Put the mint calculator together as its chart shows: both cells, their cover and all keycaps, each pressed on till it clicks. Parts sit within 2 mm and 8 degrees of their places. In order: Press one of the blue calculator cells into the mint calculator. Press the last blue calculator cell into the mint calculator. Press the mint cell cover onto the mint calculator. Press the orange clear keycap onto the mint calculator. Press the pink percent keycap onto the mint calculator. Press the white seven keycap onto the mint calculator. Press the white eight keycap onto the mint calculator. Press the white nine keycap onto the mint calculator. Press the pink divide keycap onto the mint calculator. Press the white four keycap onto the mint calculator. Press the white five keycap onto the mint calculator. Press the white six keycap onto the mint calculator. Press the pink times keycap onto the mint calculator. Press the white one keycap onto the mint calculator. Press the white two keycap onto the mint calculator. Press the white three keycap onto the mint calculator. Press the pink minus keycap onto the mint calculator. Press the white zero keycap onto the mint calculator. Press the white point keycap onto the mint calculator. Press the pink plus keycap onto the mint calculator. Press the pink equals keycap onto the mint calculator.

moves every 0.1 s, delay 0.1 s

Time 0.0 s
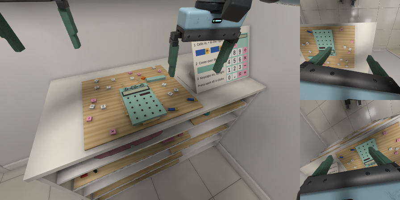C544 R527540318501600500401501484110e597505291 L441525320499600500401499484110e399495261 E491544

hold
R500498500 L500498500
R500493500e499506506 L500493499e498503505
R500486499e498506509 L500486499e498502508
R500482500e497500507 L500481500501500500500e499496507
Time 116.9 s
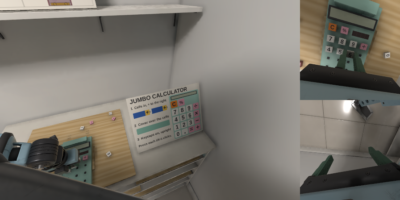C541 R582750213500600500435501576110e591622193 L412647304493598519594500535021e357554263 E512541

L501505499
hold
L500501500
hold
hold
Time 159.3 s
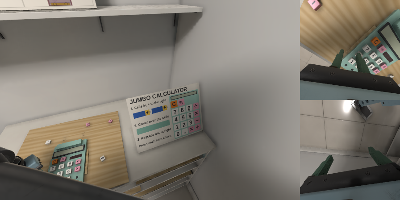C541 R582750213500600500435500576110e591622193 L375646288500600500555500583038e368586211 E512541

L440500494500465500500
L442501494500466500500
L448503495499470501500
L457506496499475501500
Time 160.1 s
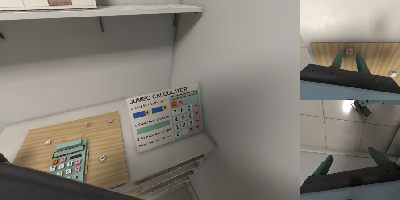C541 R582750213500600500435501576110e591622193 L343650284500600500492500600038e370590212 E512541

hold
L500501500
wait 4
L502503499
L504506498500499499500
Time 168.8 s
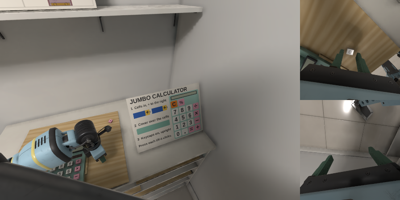C541 R582751213500600500435501576110e591622193 L438651316500600500567500426038e378598268 E512541

L501509501
L500509500
L500506500
L500504500500500500462
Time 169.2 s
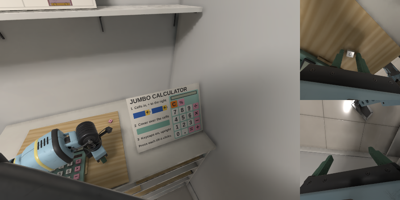C541 R582751213500600500435501576110e591622193 L438655316500600500567500426038e378599268 E512541

hold
hold
hold
L500499500
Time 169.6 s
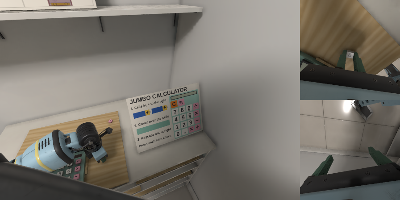C541 R582751213500600500435501576110e591622193 L438655317500600500567500426021e379599268 E512541

L500495500
L498489498500498500500
L492484493500494499500e491493494
L484482486499488499500
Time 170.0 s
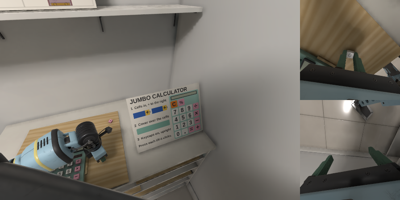C541 R582751213500600500435501576110e591622193 L438653316500600500568500427021e378598268 E512541

L473486477499481500500
L465491471500475500500
L465496470500474500500e465449477
L467499472499476500500e468433491
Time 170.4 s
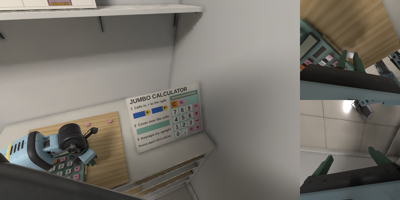C541 R582750213500600500435501576110e591622193 L427647307500600500585500447021e367588259 E512541

L470500474499478500500e475422504
L473500476499479500500e486416517
L475500478500481500500
L473500477500480500500
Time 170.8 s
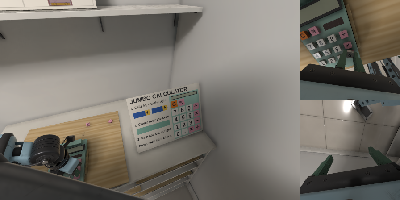C541 R582751213500600500435501576110e591622193 L413647295500600500598500482021e357548262 E512541

L468500473499476499500
L465499470499474499500
L468500473499477500500
L476501479500482500500
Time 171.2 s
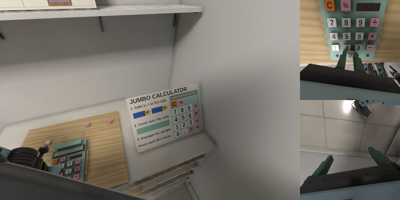C541 R582751213500600500435501576110e591622193 L399647283500600500599500516021e361526266 E512541

L485503488500489500500
L493504494500495501500
L498504498499498501500
hold
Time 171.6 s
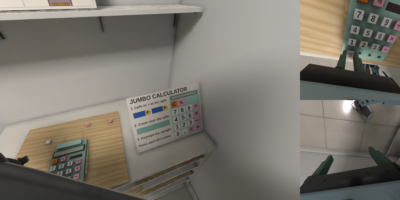C541 R582751213500600500435501576110e591622193 L394648278500600500595500530021e361525265 E512541

L500501500
hold
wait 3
L500502501
L500504501
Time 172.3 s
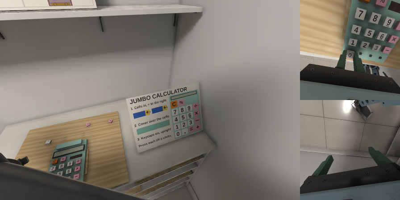C541 R582751213500600500435501576110e591622193 L394649278500600500595500530021e360526265 E512541

L499506501
L499506501
L500507500
L500508500
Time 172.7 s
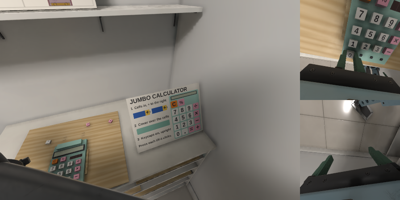C541 R582751213500600500435501576110e591622193 L394651279500600500595500530021e360528265 E512541

L500509500
L500511500
L500507499
L500503499
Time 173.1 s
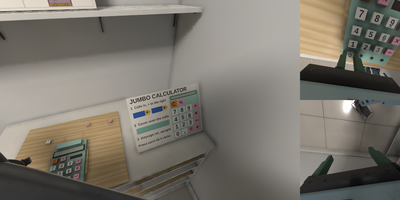C541 R582751213500600500435500576110e590622194 L393652279499600500595501530021e359530265 E512541

L500502499
hold
hold
hold
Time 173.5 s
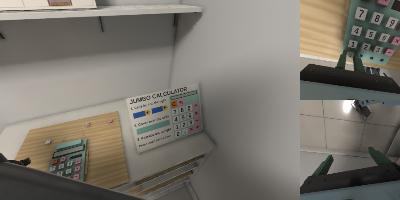C541 R582751213500600500435501576110e591622193 L394651279499600500595501530021e359529264 E512541

L500500500500500500500
hold
hold
hold
L500500500500500500510
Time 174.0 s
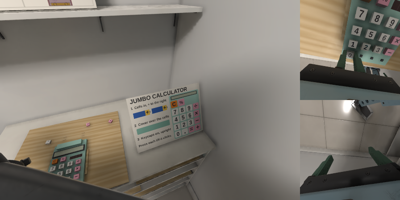C541 R582751213500600500435501576110e591622193 L394651279499600500595501530021e359529264 E512541

L500500500500500500505
hold
hold
hold
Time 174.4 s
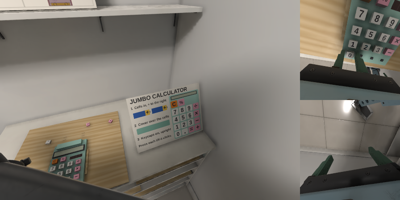C541 R582751213500600500435501576110e591622193 L394651279499600500595501530031e359529264 E512541

hold
hold
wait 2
L500497500
L500492500
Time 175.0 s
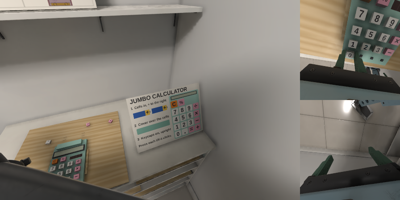C541 R582751213500600500435501576110e591622193 L394651279499600500595501530026e359529264 E512541

L500488500
L499488502500499500510
L494492511500493500500
L487497522500485499500
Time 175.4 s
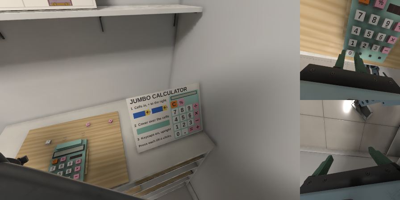C541 R582751213500600500435500576110e591622193 L393647279499600500595501532036e361523265 E512541

L477500536500476499500
L469500547500468500500
L465500554500464500500e500506506
L465500555500463500500
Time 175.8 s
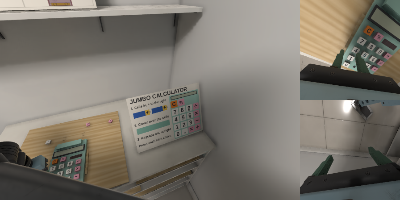C541 R582751213500600500435501576110e591622193 L382646296500600500575500566036e362524267 E512541

L465500555500462500500
L466500555500463500500
L470501548500468500500
L475501538501474500500
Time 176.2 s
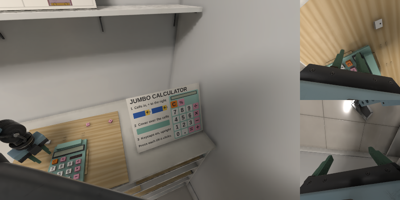C541 R582750213500600500435501576110e591622193 L368646319500600500530500595036e358540265 E512541

L477501533501477501500
L477503531500478501500e505575489
L479507530500478501500
L486508527501484501500
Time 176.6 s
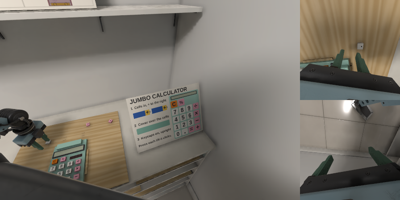C541 R582751213500600500435500576110e591622194 L358647333501600500495500600036e360568262 E512541

L492511515500491501500
L496508507500496501500
L499505502
hold
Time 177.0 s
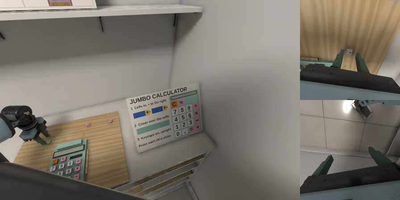C541 R582751213500600500435501576110e591622193 L355651339501600500483500598036e363575265 E512541

L500501500
hold
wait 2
L501503499
L502506498
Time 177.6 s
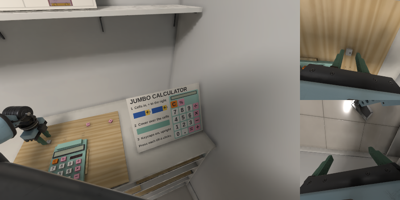C541 R582751213500600500435501576110e591622193 L355651339500600500483500598036e363575265 E512541

L502509498
L501510499
L500508499
L500504500500500500464
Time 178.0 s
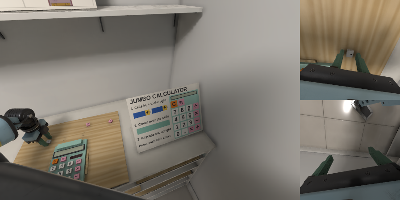C541 R582751213500600500435501576110e591622193 L356655338500600500483500598036e363577265 E512541

hold
hold
L500500500
L500499500
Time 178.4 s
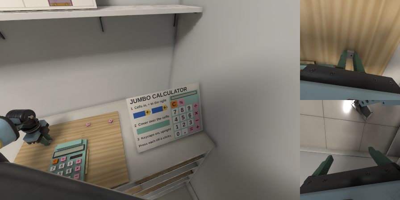C541 R582751213500600500435501576110e591622193 L356656338500600500483500598019e364577265 E512541

L500495500
L501489499500501500500
L504482495500507500500
L508479489500515500500
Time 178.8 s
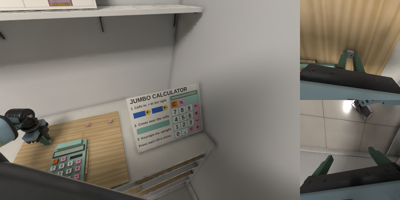C541 R582751213500600500435501576110e591622193 L356653338500600500483500599019e363575265 E512541

L513481483500526500500
L518486477500534500500
L522492474500539500500
L523498474500540500500
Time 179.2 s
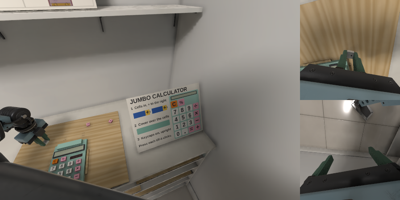C541 R582751213500600500435501576110e591622193 L361646332499600501519499598019e357559261 E512541

L523500474499540500500
L521500473499540500500
L521500473500540499500
L521500473500540499500
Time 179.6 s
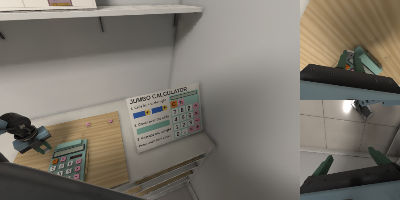C541 R582751213500600500435501576110e591622193 L372645319499600500576500565019e359534266 E512541

L521500473500540500500
L522500474500540500500
L522500474500540500500
L521500473500540500500
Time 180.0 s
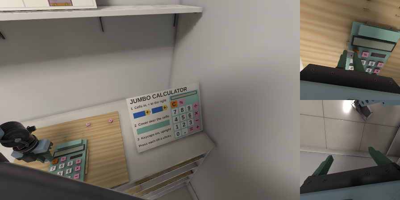C541 R582751213500600500435501576110e591622193 L380645309500600500598500518019e361528267 E512541

L521500473500540500500e505488505
L522500473500540500500e505490506
L522500473500540500500e505493507
L522500473500539499500
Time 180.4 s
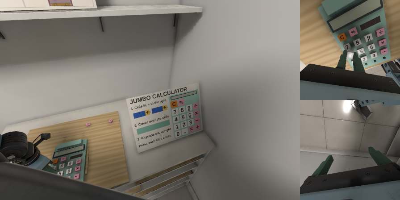C541 R582751213500600500435501576110e591622193 L389645297500600500591500458019e363523269 E512541

L521500474500538500500
L520500475500537500500
L516502479500531500500
L512505484500523500500
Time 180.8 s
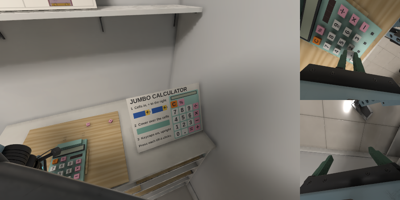C541 R582751213500600500435501576110e591622193 L398645286500600500553500415019e363523271 E512541

L508507490499514500500
L504507495499507500500
L501505499500503500500
L500504500
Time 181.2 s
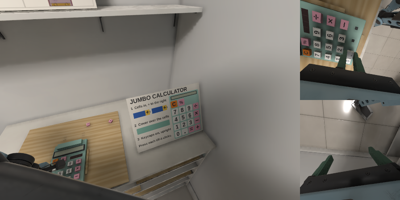C541 R582751213500600500435501576110e591622193 L402648281500600499531499405019e362528271 E512541

L500502500
hold
hold
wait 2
L500502500
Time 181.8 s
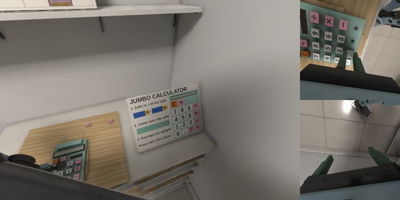C541 R582751213500600500435501576110e591622193 L402649281500600500530500405019e362529271 E512541

L501504501e500505502
L501506501
L500507500
L500507500
